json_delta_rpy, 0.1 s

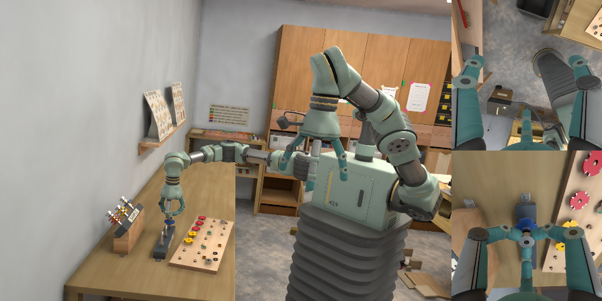R 407 -615 88, 0 0 -100, -19 98 0, 17, tips 0 -16 131, 15 7 131, -14 8 131. L 562 113 504, 0 0 -100, 0 -100 0, 142, tips 0 82 147, 71 -41 147, -71 -41 147. Base. Camera 1254 514 711, -69 -69 -22, -72 69 10

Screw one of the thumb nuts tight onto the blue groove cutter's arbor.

{"right": {"rotation": {"roll": 0.1, "pitch": 0.0, "yaw": -11.5}, "grip": 0.02}}
